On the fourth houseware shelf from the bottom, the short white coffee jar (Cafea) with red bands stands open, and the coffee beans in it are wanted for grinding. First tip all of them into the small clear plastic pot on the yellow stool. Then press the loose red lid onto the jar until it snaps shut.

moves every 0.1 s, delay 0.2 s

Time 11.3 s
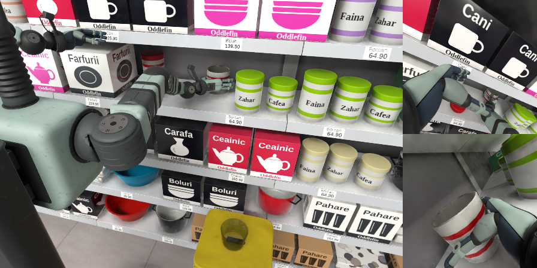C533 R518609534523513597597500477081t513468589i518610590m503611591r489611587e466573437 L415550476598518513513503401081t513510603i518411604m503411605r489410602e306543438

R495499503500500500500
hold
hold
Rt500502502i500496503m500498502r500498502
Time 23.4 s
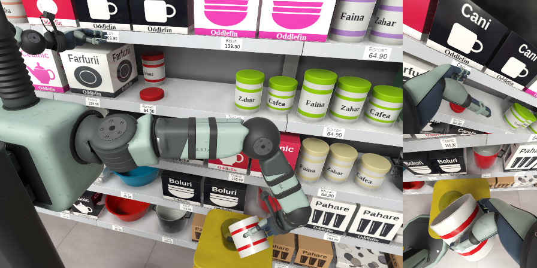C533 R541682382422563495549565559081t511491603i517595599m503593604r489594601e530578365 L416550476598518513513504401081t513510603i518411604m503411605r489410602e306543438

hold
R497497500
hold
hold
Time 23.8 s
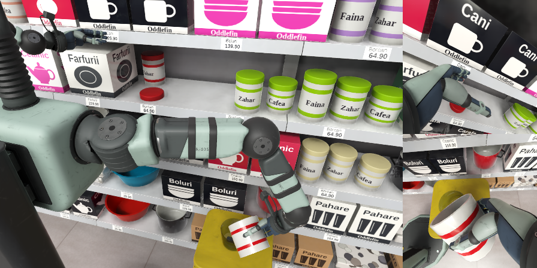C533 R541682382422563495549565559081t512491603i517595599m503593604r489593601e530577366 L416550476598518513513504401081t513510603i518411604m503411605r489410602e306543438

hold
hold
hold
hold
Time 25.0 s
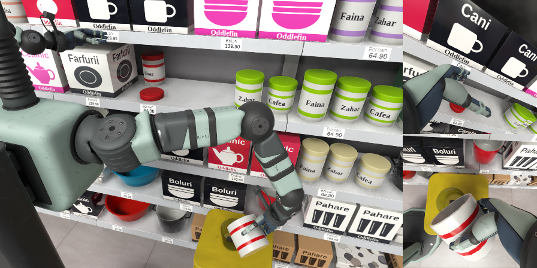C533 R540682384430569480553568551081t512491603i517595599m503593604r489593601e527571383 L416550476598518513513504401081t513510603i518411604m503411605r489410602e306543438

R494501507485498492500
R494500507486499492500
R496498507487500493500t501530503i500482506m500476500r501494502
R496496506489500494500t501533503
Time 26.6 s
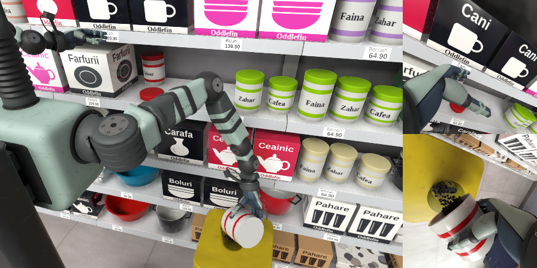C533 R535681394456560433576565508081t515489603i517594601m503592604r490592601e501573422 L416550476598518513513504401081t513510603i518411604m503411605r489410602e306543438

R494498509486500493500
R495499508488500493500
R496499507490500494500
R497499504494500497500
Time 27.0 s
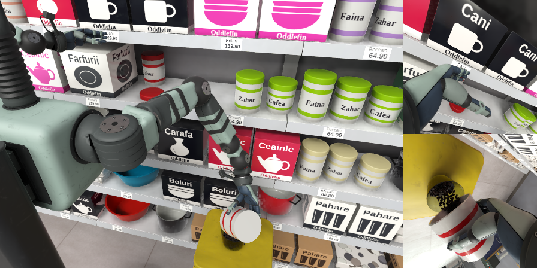C533 R533680397461551423582557496081t516489603i517594601m503592604r490592601e492580428 L416550476598518513513504401081t513510603i518411604m503411605r489410602e306543438

hold
hold
hold
hold
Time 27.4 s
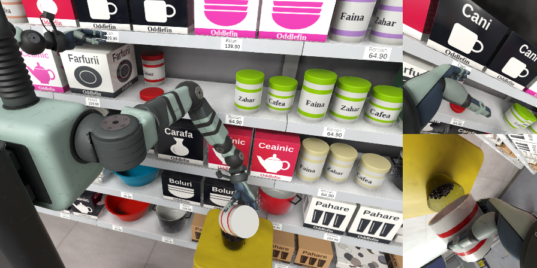C533 R532681399463546420584554492081t516489603i517594601m503592604r490592601e490583429 L416550476598518513513504401081t513510603i518411604m503411605r489410602e306543438

R500498499
R501498498
hold
hold
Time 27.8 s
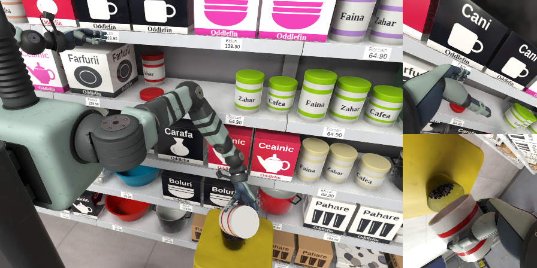C533 R532680399463546420584554492081t516489603i517594601m503592604r490592601e490582429 L416550476598518513513504401081t513510603i518411604m503411605r489410602e306543438

hold
R498490505503501499500
R496481511508502499500
R494471518514502500500
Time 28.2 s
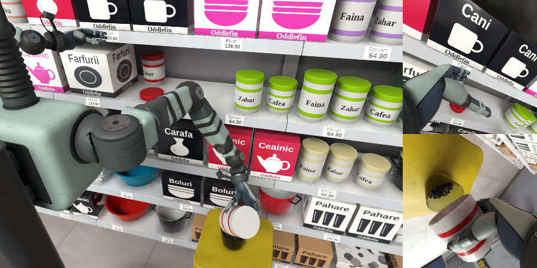C533 R532680399463547420584554492081t516489603i517594601m503592604r490592601e490581429 L416550476598518513513504401081t513510603i518411604m503411605r489410602e306543438

R492465521517503500500
R491458526520504500500
R490455528522505500500
R491454528523505500500
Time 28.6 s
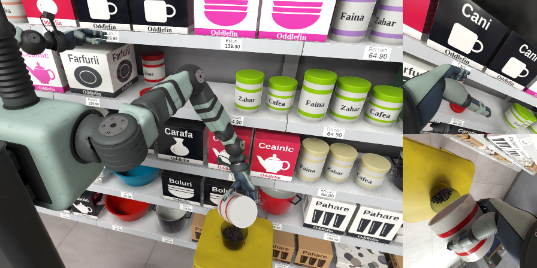C533 R530668407460563433584554501081t516489603i517594601m503592604r490592601e491559426 L416550476598518513513504401081t513510603i518411604m503411605r489410602e306543438

R491454528523505500500
R490454529523504500500
R490455529523504500500e494459468
R489455529523505500500e493464468
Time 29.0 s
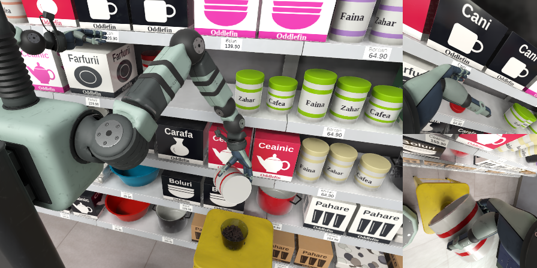C533 R527652418457580458585552511081t516489603i517594601m503592604r490592601e490541416 L416550476598518513513504401081t513510603i518411604m503411605r489410602e306543438

R489456529522505500500
R489457530523505500500
R489458530523504501500
R488459530522504501500
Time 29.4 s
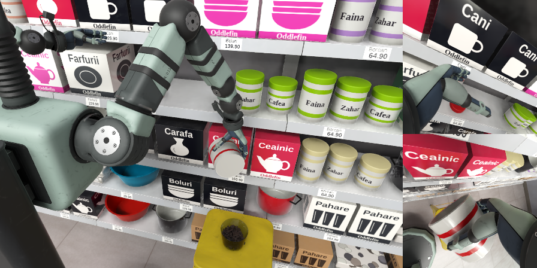C533 R522632434456590494587544524081t515489603i517594601m503592604r490592601e487521398 L416550476598518513513504401081t513510603i518411604m503411605r489410602e306543438

R487460531523505500500
R486461532523505500500
R485462533523505500500
R485465534523505500500
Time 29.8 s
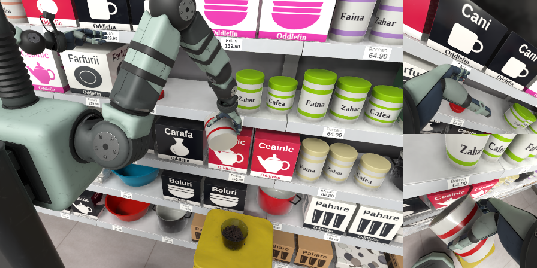C533 R517615448456586527588535531081t515489603i517593601m502592604r490592601e485515386 L416550476598518513513504401081t513510603i518411604m503411605r489410602e306543438

R484467535523505500500
R483470537523505500500
R482474538523505500500
R481480539523505500500
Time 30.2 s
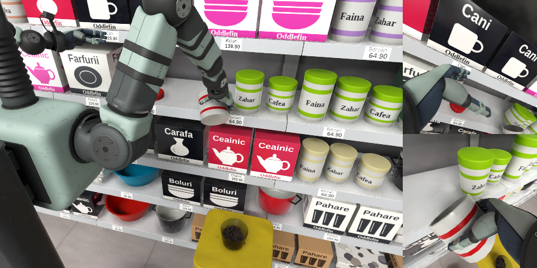C533 R511601465460572557591523535081t514489603i517593601m502592604r490592601e483513383 L416550476598518513513504401081t513510603i518411604m503411605r489410602e306543438

R480486541523505500500
R479495541523505500500
R478504542524505499500
R479514539523505499500
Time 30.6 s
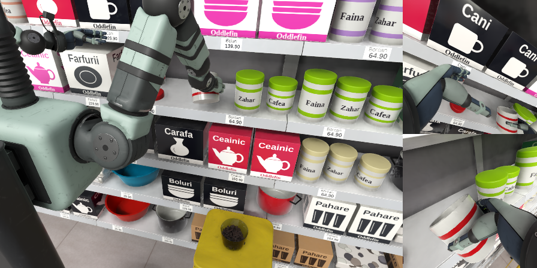C533 R503594484465548580593511535081t513489603i517593601m502592604r490592601e482517394 L416550476598518513513504401081t513510603i518411604m503411605r489410602e306543438

R480521535522504500500t502536503r500494502
R483524527520504500500
R488523519516503500500
R493518511511502500500
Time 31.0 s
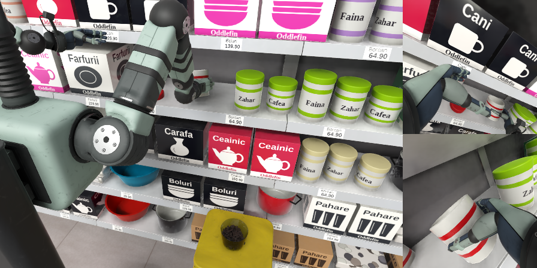C533 R494601501470520593595500531081t513489603i517593601m502592604r489592601e483534415 L416550477598518513513503401081t513510603i518411604m503411605r489410602e306543438

R496512505506502500500
R498507500503501500500
R499505499t501527504i500488504m502486501r500496501
R500503499t500509503i500496502m501494501r500499500
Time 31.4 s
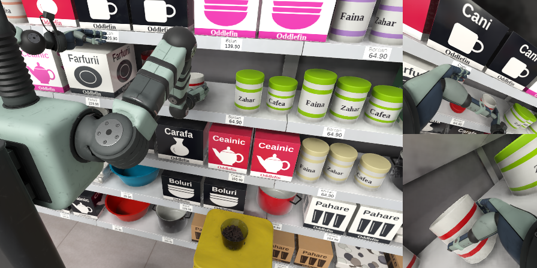C533 R491608506473507596596496527081t515488603i517593601m502591604r489592601e486543421 L416550476598518513513503401081t513510603i518411604m503411605r489410602e306543438

Rt499500500i501500500m499500500r500501500
Rt499500500i500500499m499501500r500501499
Rt500501500i500501499m499501499r500501499
Rt500501500m500501499r500502499
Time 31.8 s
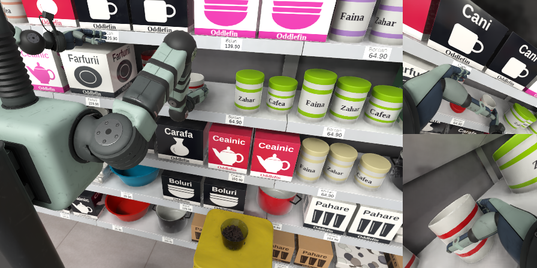C533 R491609507473506596596496527081t515485602i517595601m502592604r489593601e486545422 L415550476598518513513504401081t513510603i518411604m503411605r489410602e306543438

Rt499498498i500503498m500503497r500504498
Rt499493496i500508495m501507495r500508495
Rt498489492i501511492m501511492r500511493
Rt499487491i501512492m501512492r500512491
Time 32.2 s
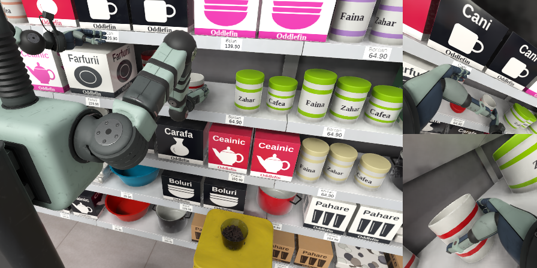C533 R491609507473506596596496527081t514484600i517598598m502596601r489597599e486545422 L415550476598518513513504401081t513510603i518411604m503411605r489410602e306543438

Rt498489491m501510492r501508494
Rt500494494i500504497m501507495r500506494
Rr500504496
Rt500499498
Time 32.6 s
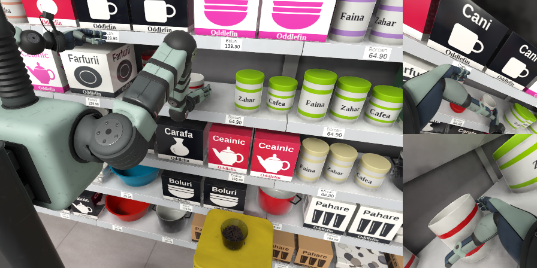C533 R491609506473507596596496527081t512470591i518609591m503609592r490608590e486545422 L416550476598518513513504401081t513510603i518411604m503411605r489410602e306543438

hold
hold
Re504503499
Re513506496
Re521508493
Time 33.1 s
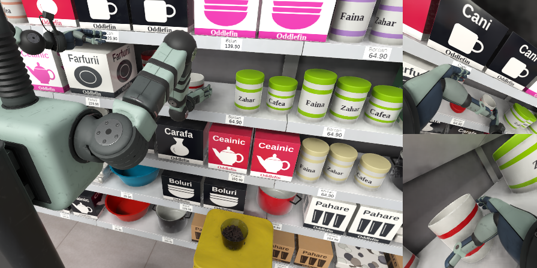C533 R491609507473507596596496528081t513469589i517610590m503610591r489611588e486545422 L416550476598518513513504401081t513510603i518411604m503411605r489410602e306543438

Re523510492
Re521512492
R501499499e521514492
R501499499500501500500e521516492
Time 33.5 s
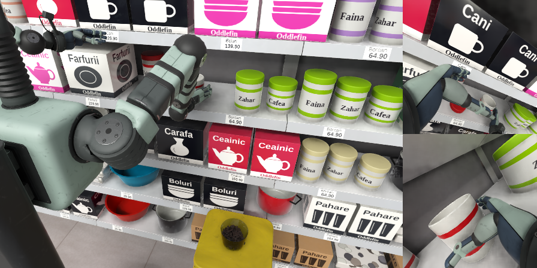C533 R491609506473507596596496528081t513469589i517610590m503610591r489611588e496549418 L416550476598518513513504401081t513510603i518411604m503411605r489410602e306543438

Re520517492
R500500498e519520492
Re519521492
Re518522492
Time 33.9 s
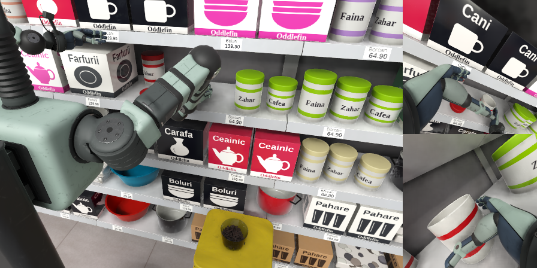C533 R491609507473506596596496527081t513469589i517610590m503610591r489611588e505556414 L416550476598518513513504401081t513510603i518411604m503411605r489410602e306543438

R501499499e517525491
Re517528490
Re515530490
Re514529491
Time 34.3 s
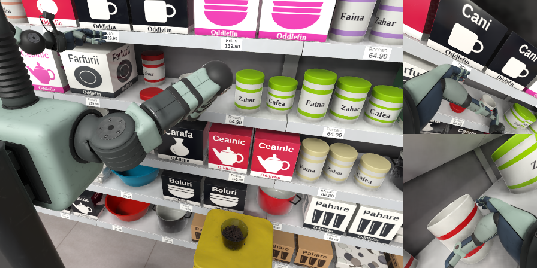C533 R491609507473506596596496527081t513469589i517610590m503610591r489611588e512566410 L416550476598518513513504401081t513510603i518411604m503411605r489410602e306543438

Re511531490
R501499496499500499500e509523489
R503498490e507509490
R503495485500499498500
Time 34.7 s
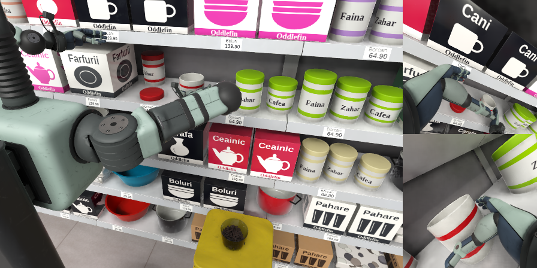C533 R491609506473506596596496527081t513469589i517610590m503610591r489611588e517578405 L416550476598518513513504401081t513510603i518411604m503411605r489410602e306543438

R504493481500498495500
R503488482499497490500
R502484486498495484500
R498480491497493478500
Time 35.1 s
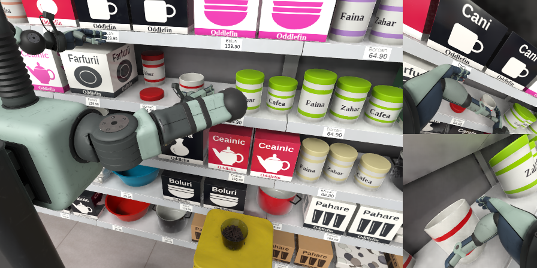C533 R492607501472508596596492528081t513469589i517610590m503610591r489611588e519576402 L416550476598518513513504401081t513510603i518411604m503411605r489410602e306543438

R494479495497492475500
R488481499497491472500
R483486502497491472500
R479491505496491472500
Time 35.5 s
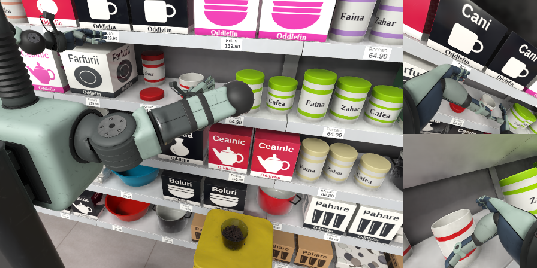C533 R491599497467523592584461539081t513469589i517610590m503610591r489611588e521567396 L416550476598518513513504401081t513510603i518411604m503411605r489410602e306543438

R477495506496491472500
R477498507496491471500e491487508
R477501507497491471500
R477502507497491472500
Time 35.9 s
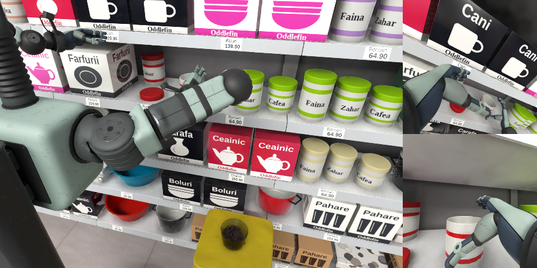C533 R483597499469541586555434551081t513469589i517610590m503610591r489611588e518560398 L416550476598518513513504401081t513510603i518411604m503411605r489410602e306543438

R477503507496491472500
R477505507496492472500
R476505507497492472500
R477506507497491472500
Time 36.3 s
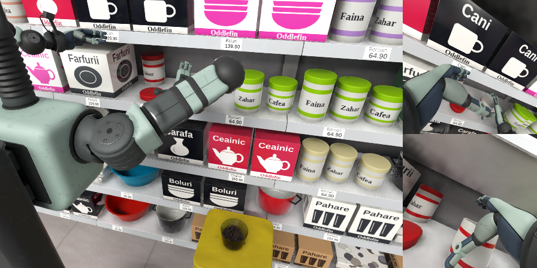C533 R473599503479557580516422560081t513469589i517610590m503610591r489611588e512552404 L416550476598518513513504401081t513510603i518411604m503411605r489410602e306543438

R477506507496491471500
R478506507496492472500
R477506507497491472500
R477507507497491472500
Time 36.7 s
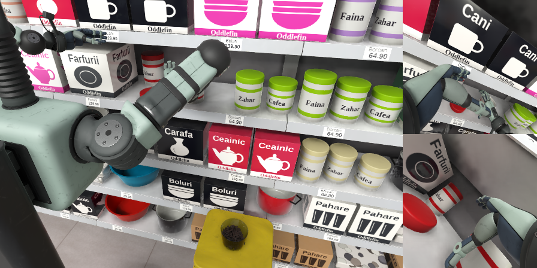C533 R464602506496566575475427563081t513469589i517610590m503610591r489611588e502544409 L416550476598518513513504401081t513510603i518411604m503411605r489410602e306543438

R477507507497492472500
R477507507496492472500e467487512
R477507506496491472500
R478506506497491472500
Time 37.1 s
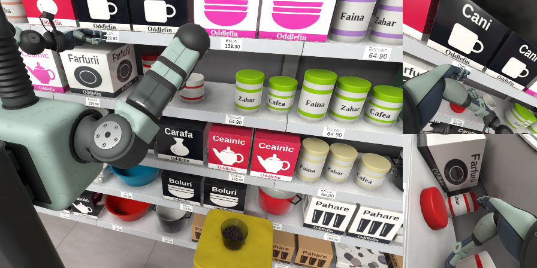C533 R455606510515567572440448561081t513469589i517610590m503610591r489611588e489537415 L416550476598518513513504401081t513510603i518411604m503411605r489410602e306543438

R479506506497492473500
R481505505497493476500
R484504504498494480500
R490502502499496487500
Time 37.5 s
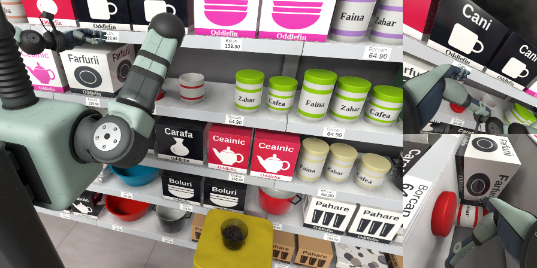C533 R446609513532561572418481554081t513469589i517610590m503610591r489611588e472533419 L415550476598518513513504401081t513510603i518411604m503411605r489410602e306543438

R496501500
R500499499
hold
hold
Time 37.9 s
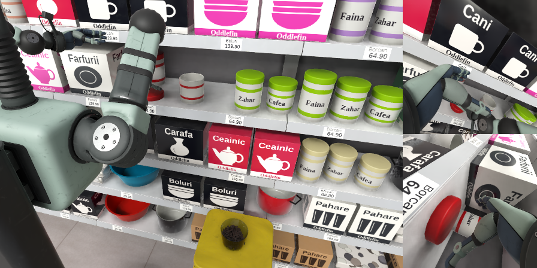C533 R443610514539557573413495550081t513469589i517610590m503610591r489611588e467533420 L415550476598517513513504401081t513510603i518411604m503411605r489410602e306543438

R502503500
R504509501
R506515502
R506520502
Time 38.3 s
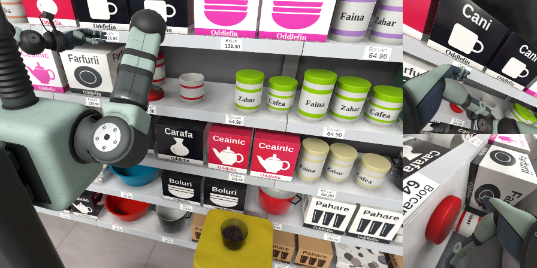C533 R443611515538557573413495550081t513469589i517610590m503610591r489611588e467534421 L415550476598517513513504401081t513510603i518411604m503411605r489410602e306543438

R504520501
R502518500
R502513499
R502508498
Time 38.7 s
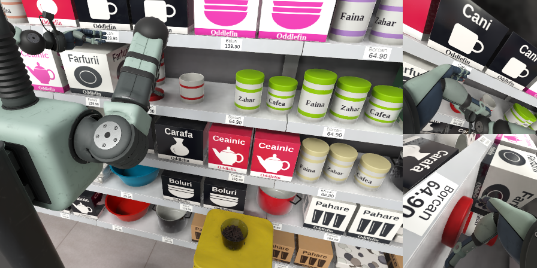C533 R445618516538557573413495550081t513469589i517610590m503610591r489611588e468538424 L415550476598518513513503401081t513510603i518411604m503411605r489410602e306543438

R506505495
R510502493
R509501494
hold
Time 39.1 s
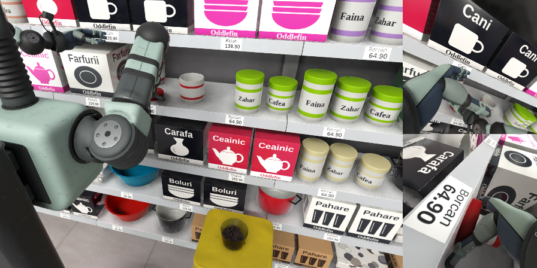C533 R446622515538557573413495550081t512469589i517610590m503610591r489611588e469540425 L415550476598517513513504401081t513510603i518411604m503411605r489410602e306543438

Rt502500501
Rt501501502i500498501m500498501r500498502
Rt501505505i500495504m500494504r500495504
Rt501508507i500492507m500491507r500492507
